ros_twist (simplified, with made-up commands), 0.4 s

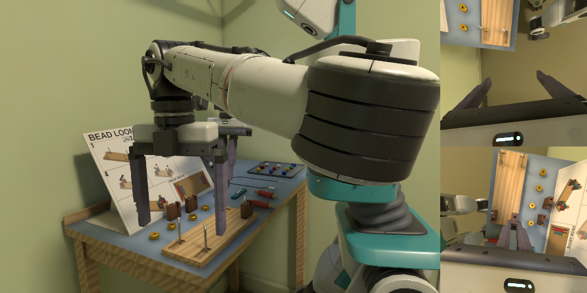R 363 -1 124, 6 20 -98, 96 -29 0, 15. L 350 360 149, 0 0 -100, -100 3 0, 128. Base. Camera 165 774 358, 26 -95 -18, -97 -26 -4

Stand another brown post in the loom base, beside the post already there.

right_twist: {linear: {x: 0.001, y: -0.002, z: -0.011}, angular: {x: 0.00, y: 0.00, z: -0.02}}
right_gripper: {position: 0.001}
left_twist: {linear: {x: 0.000, y: 0.000, z: 0.000}, angular: {x: 0.00, y: 0.00, z: 0.00}}
left_gripper: {position: 0.128}
cmd_vel: {linear: {x: 0.000, y: 0.000}, angular: {z: 0.000}}
